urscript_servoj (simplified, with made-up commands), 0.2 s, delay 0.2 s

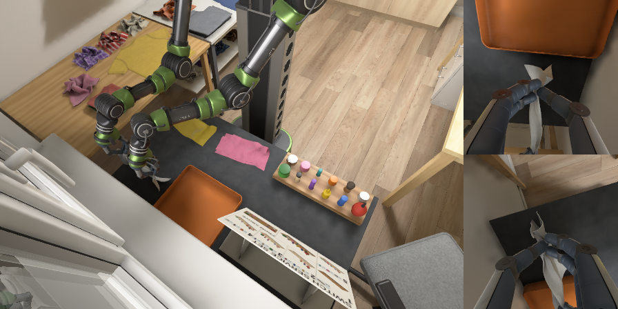R joints 1 22 86 -7 -68 -169, 664 -241 130, 0 0 -100, -98 19 0, 0, tips 0 2 143, 12 15 146, -12 15 146. L joints -29 34 66 -20 -65 -149, 665 -60 132, 0 0 -100, 100 0 0, 0, tips 0 2 143, 12 -8 147, -12 -13 144. Torso joints 623. Base. Camera 831 509 1000, -40 -34 -85, -56 83 -7
right: servoj([0.0137, 0.3772, 1.4943, -0.1200, -1.1799, -2.9570])
right: rq_move(255)
right: set_thumb([0.000, 0.002, 0.143])
right: set_index([0.012, 0.015, 0.146])
right: set_middle([-0.012, 0.015, 0.146])
left: servoj([-0.5000, 0.5875, 1.1597, -0.3456, -1.1327, -2.5982])
left: rq_move(255)
left: set_thumb([0.000, 0.002, 0.143])
left: set_index([0.012, -0.008, 0.147])
left: set_middle([-0.012, -0.013, 0.144])
set_torso([0.623])
set_base([0.000, 0.000, 0.0000])

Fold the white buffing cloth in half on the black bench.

right: servoj([0.0139, 0.4011, 1.5267, -0.1172, -1.2379, -2.9643])
right: set_thumb([0.000, 0.007, 0.140])
right: set_index([0.012, 0.007, 0.143])
right: set_middle([-0.012, 0.009, 0.144])
left: servoj([-0.4974, 0.6031, 1.1998, -0.3351, -1.1856, -2.6224])
left: set_thumb([0.000, -0.003, 0.141])
left: set_index([0.012, 0.003, 0.143])
left: set_middle([-0.012, -0.014, 0.144])
set_base([0.000, 0.000, -0.0001])
